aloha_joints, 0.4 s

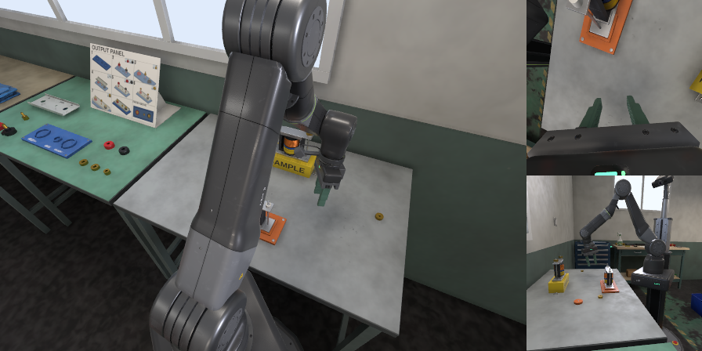R joints 56 41 90 0 60 61, 250 -404 911, -11 16 -98, 88 -43 -17, 45. Torso joints 466. Base. Head -27 47. Camera -98 -38 1508, 61 -31 -73, -45 -89 0
[0.980, 0.715, 1.571, -0.008, 1.049, 1.059, 0.41, 0.466, 0.000, 0.000, 0.000, -0.469, 0.815]

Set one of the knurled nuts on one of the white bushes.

[1.042, 0.795, 1.522, -0.211, 0.969, 0.847, 0.41, 0.466, 0.000, 0.000, 0.000, -0.467, 0.814]
